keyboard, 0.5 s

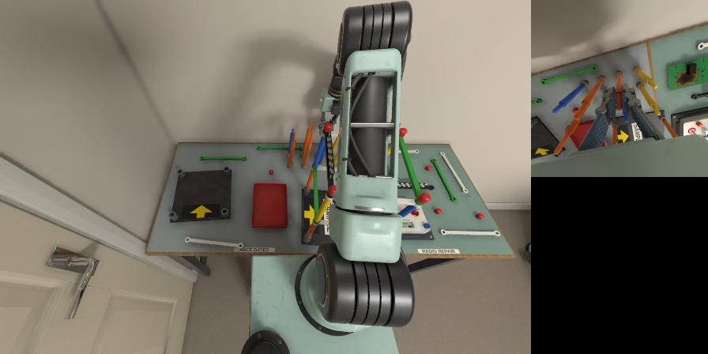R 245 639 633, 1 100 0, 100 -1 0, 15. Base. Head 0 57. Camera 809, 0 84 54, 100 0 0

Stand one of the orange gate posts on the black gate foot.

> r31 x7
